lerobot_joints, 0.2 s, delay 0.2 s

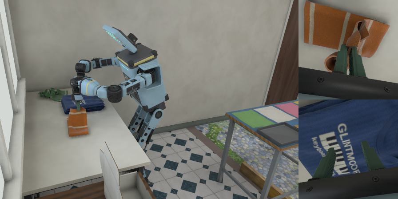R joints 83 52 -64 112 76 -100 -34, 453 -264 944, 0 0 -100, -100 1 0, 50. L joints 99 27 -78 82 79 -96 51, 556 147 960, 0 1 -100, 4 100 1, 6. Torso joints 459. Base. Camera 805 1793 1769, -41 -82 -40, -90 43 6
{"right_j1.pos": 83.3, "right_j2.pos": 51.6, "right_j3.pos": -64.2, "right_j4.pos": 111.6, "right_j5.pos": 76.3, "right_j6.pos": -99.7, "right_j7.pos": -34.1, "right_grip.pos": 46, "left_j1.pos": 99.0, "left_j2.pos": 26.8, "left_j3.pos": -78.1, "left_j4.pos": 82.2, "left_j5.pos": 79.1, "left_j6.pos": -95.6, "left_j7.pos": 51.3, "left_grip.pos": 6, "t1.pos": 459.1, "forward.pos": 0.0, "left.pos": 0.0, "turn_left.pos": 0.0}

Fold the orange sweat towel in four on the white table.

{"right_j1.pos": 83.1, "right_j2.pos": 51.7, "right_j3.pos": -64.2, "right_j4.pos": 111.5, "right_j5.pos": 76.2, "right_j6.pos": -99.6, "right_j7.pos": -34.2, "right_grip.pos": 46, "left_j1.pos": 99.5, "left_j2.pos": 26.4, "left_j3.pos": -79.2, "left_j4.pos": 82.0, "left_j5.pos": 79.7, "left_j6.pos": -94.7, "left_j7.pos": 51.8, "left_grip.pos": 5, "t1.pos": 459.7, "forward.pos": 0.0, "left.pos": 0.1, "turn_left.pos": 0.0}
